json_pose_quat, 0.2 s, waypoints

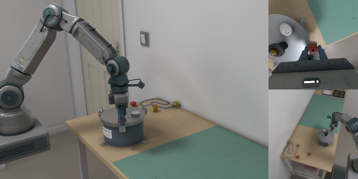R 414 -339 138, 0 0 -100, -37 -93 0, 34. Camera -119 -1379 645, 48 82 -31, 86 -51 -5
{"arm": {"position": [0.414, -0.339, 0.138], "rotation": [0.001, -0.982, 0.189, 0.001], "gripper": 0.034}}

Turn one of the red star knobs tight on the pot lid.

{"arm": {"position": [0.415, -0.339, 0.138], "rotation": [0.001, -0.914, 0.405, 0.001], "gripper": 0.026}}
